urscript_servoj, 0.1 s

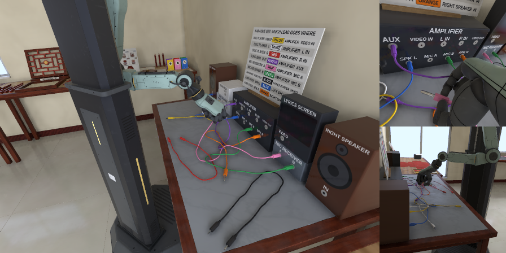R joints 64 -24 114 4 -55 26, 273 -282 868, 30 13 -95, 10 -99 -10, 1, tips 23 41 128, 25 67 130, 8 54 75, -14 52 67. Torso joints 803. Base. Camera -483 -677 1310, 70 52 -49, 56 -82 -6
servoj([1.1159, -0.4153, 1.9856, 0.0632, -0.9558, 0.4554])
rq_move(254)
set_thumb([0.023, 0.041, 0.128])
set_index([0.025, 0.067, 0.130])
set_middle([0.008, 0.054, 0.075])
set_ring([-0.014, 0.052, 0.067])
set_torso([0.803])
set_base([0.000, 0.000, 0.0000])

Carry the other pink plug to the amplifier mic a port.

servoj([1.0222, -0.3585, 1.9595, -0.1516, -1.0128, 0.8061])
rq_move(255)
set_thumb([0.025, 0.060, 0.119])
set_index([0.028, 0.048, 0.119])
set_base([0.000, 0.000, 0.0001])
